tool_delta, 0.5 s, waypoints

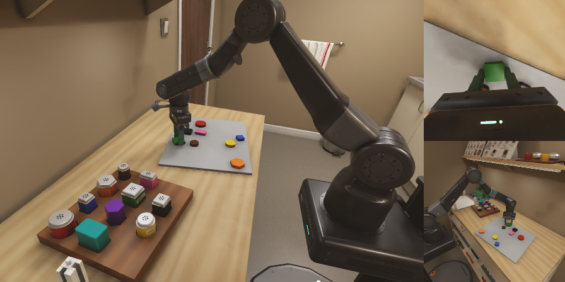R -97 472 819, 0 100 -1, -41 1 91, 45. Camera 497, 4 50 87, 100 -8 0

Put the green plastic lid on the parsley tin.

R506492467499499503488
